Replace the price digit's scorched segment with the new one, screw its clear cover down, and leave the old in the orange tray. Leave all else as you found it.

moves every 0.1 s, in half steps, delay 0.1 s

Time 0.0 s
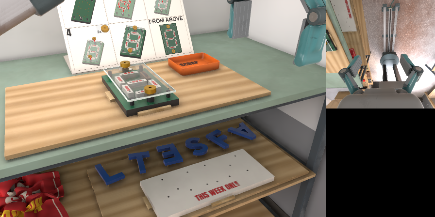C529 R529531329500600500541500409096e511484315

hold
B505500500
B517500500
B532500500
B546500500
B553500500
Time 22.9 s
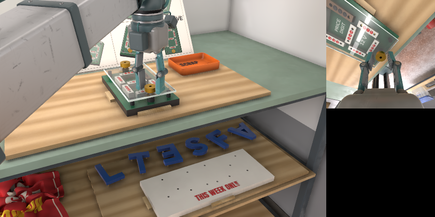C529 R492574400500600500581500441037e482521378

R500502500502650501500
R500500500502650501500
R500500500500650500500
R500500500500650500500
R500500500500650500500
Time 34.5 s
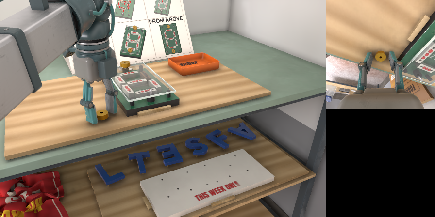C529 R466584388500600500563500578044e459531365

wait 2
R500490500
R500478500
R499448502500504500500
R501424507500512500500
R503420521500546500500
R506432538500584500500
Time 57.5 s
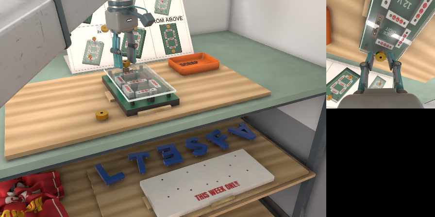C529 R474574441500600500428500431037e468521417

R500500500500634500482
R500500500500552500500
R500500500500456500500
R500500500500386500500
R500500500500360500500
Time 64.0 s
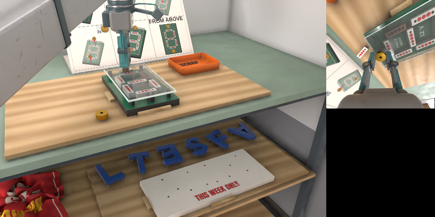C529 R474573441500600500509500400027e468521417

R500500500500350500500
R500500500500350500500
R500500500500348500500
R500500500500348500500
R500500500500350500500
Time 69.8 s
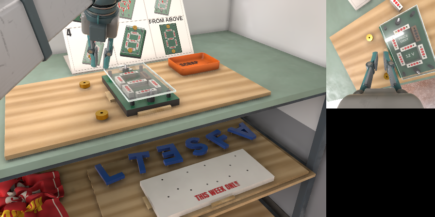C529 R464564413481589540597523497013e465518370

R576502427533586586500
R576504427535568587500
R573506428536554583500
R572508430538540579500
R569512433542530575500
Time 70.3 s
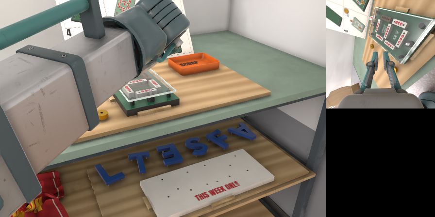C529 R479565399466561572557574464013e485533337

R562522443543520569500
R550536455545514561500
R530554479542508546500
R513564495538504531500
R502554505529502518500
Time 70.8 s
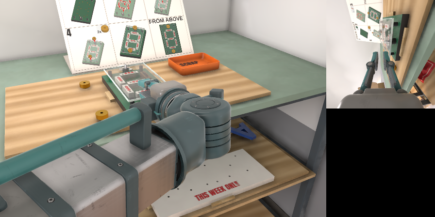C529 R491572387459512590506599489013e497560318

R497536505518500508500
R496518503
hold
R500504500500500500500
R500500500
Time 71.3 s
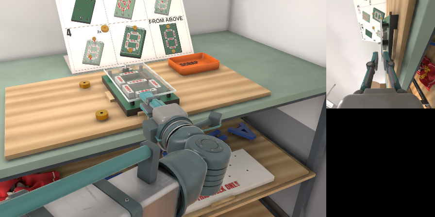C529 R491579388459500591500600500013e498574318

hold
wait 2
R497500505
R495500511
R492500518
R489500524
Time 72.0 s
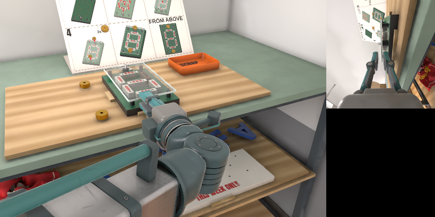C529 R490579389459500591500600500013e498574319

R487500527
R488500525
R491498520
R493498515
hold
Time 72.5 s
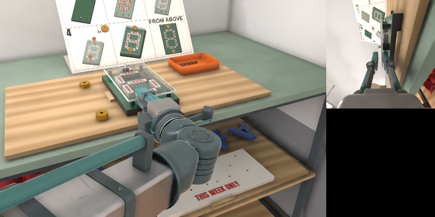C529 R488578394459500591500600500013e496574323

hold
hold
R500500500500500500487
hold
hold
hold
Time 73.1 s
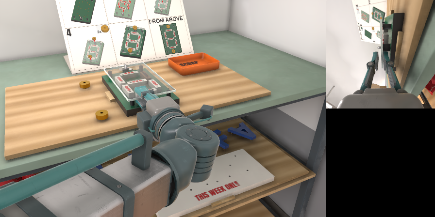C529 R488578395459500591500600500008e496573324

hold
hold
hold
hold
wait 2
R500494500
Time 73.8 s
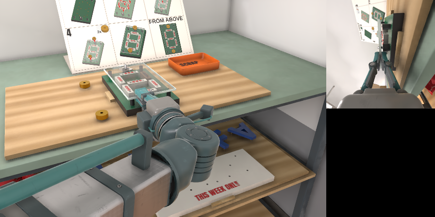C529 R488578395459501591500600500003e496573324

R500486500
R500476500
R502470501502500501500
R512462499
R528460497
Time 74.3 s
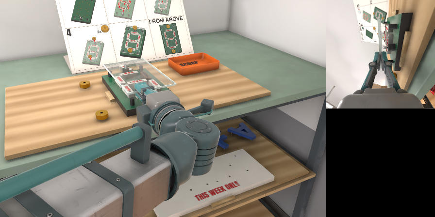C529 R488574395459501591500600499003e496571324

R561470493
R591482489
R617496486
R626502486502500501500
R628502485
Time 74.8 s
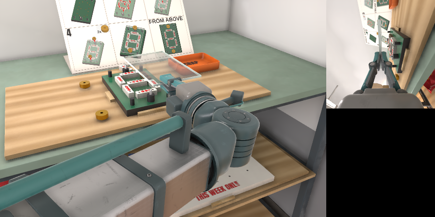C529 R504570393459500591500600500003e508566324

R626506486
R610522487
R587542490
R554566494
R526576497
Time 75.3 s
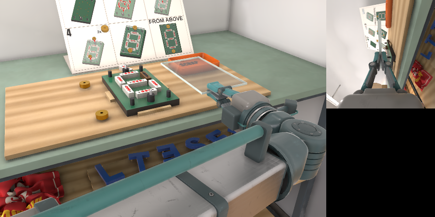C529 R527573390458500591500600500003e531570323

R507568499
R500550500
R500532500
R500522500500500500510
R500512500500500500507
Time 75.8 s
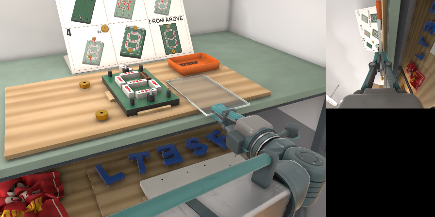C529 R530587390459500591500600500003e534581323

hold
hold
hold
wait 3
R504500491
R508500482
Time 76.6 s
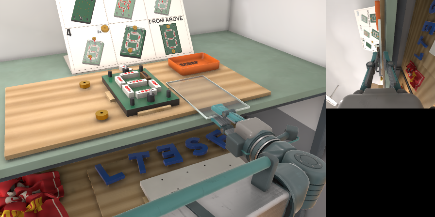C529 R530588390459500591500600500013e534583323

R516498466498500499500
R520492456495500497500
R519468460485500493500
R512444475475500488500
R502420490465500481500
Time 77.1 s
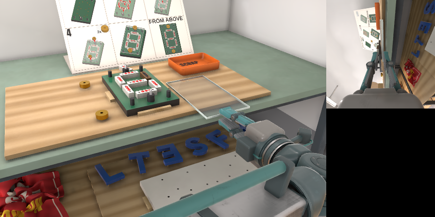C529 R533586383459503591501600497013e537579317

R495414502458498472512
R476424522456494457500
R457444544456488444500
R438466566456480433500
R431480578458472430500
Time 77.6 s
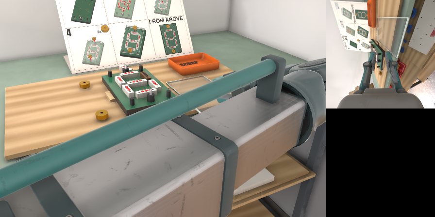C529 R530570385461540583526591468025e532548322

R424488582456464429500
R424490584456456429500
R417492587457446431500
R416496591456438433500
R412502594457428436500
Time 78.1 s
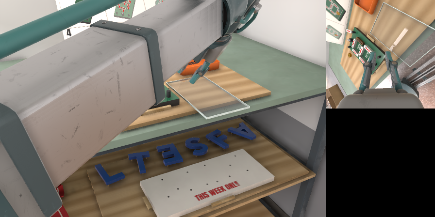C529 R514567403474580554576551460025e513526352

R411504595459420441500
R411506595457414449500
R415506593458414458500
R426510578462422469500
R443514560470434479500
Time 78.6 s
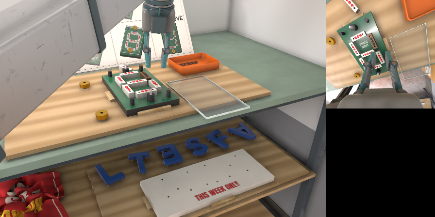C529 R493568425495599512599504512025e489517392

R467516533481450489500
R486516516491466496500
R496512505498482499500
R499506502500492500500
R500502500
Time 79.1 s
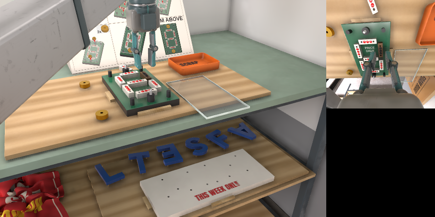C529 R488571431500600500591500541025e480519408

hold
hold
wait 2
R500508500
R500516500
R500530500
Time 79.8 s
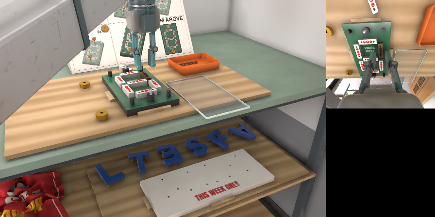C529 R488572431500600500591500541025e480519408

R500540500
R500538500
R500530500
hold
R500506500
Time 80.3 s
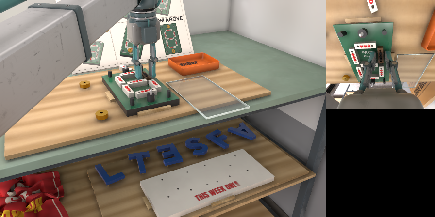C529 R488579431500600500591500541025e480525408

R500502500
R500500500500500500482
R500500500
hold
hold
hold
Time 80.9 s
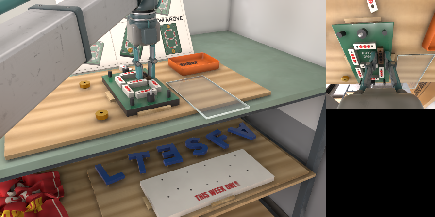C529 R488579431500600500591500541021e480526408

hold
hold
hold
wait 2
R500490500
R502478501
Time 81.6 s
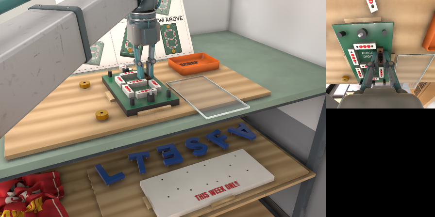C529 R488579431500600500591500541013e480526408

R506456505
R517442515500498500500
R547442542500494500500
R577454571500490500500
R605472597500488500500
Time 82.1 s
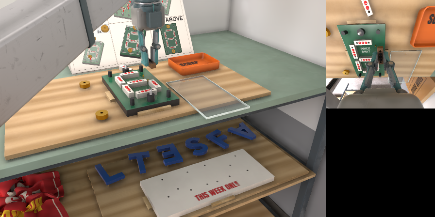C529 R492570435500600500590500543013e483518410

R617488608500486500500
R621496609500486500500
R617502605500488500500
R594518583500490500500
R565534559501492498500
